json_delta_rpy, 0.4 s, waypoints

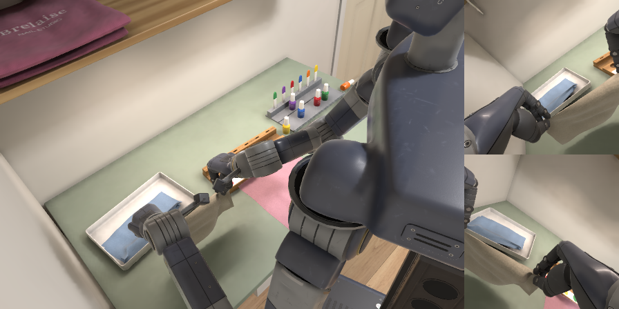R 422 36 164, 16 3 -99, 95 -29 14, 0, tips 15 31 125, 23 46 124, 6 45 124, -10 43 56, -22 42 51. L 477 223 163, 12 -11 -99, -95 29 -14, 0, tips 17 -35 123, 24 -46 124, 5 -41 122, -10 -43 56, -22 -42 51. Base. Camera 25 518 895, 41 -58 -70, -86 -51 -8

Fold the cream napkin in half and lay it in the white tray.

{"right": {"position": {"x": 0.3, "y": 0.0, "z": -0.2}, "thumb": {"thumb_x": 4.1, "thumb_y": 37.0, "thumb_z": -17.4}, "index": {"index_x": -5.5, "index_y": -14.0, "index_z": -7.0}, "middle": {"middle_x": -1.8, "middle_y": -13.8, "middle_z": -9.0}, "ring": {"ring_x": -0.3, "ring_y": -0.4, "ring_z": 0.2}, "little": {"little_x": 0.5, "little_y": -0.2, "little_z": 0.2}}, "left": {"position": {"x": -0.2, "y": -0.1, "z": -0.3}, "thumb": {"thumb_x": 1.8, "thumb_y": -30.4, "thumb_z": -14.2}, "index": {"index_x": -6.2, "index_y": 15.2, "index_z": -8.4}, "middle": {"middle_x": -1.7, "middle_y": 9.8, "middle_z": -6.8}, "ring": {"ring_x": 0.1, "ring_y": 0.4, "ring_z": -0.1}, "little": {"little_x": 0.7, "little_y": 0.9, "little_z": 0.7}}, "base": {"forward": 0.0, "left": -0.2, "turn_left": 0.0}}
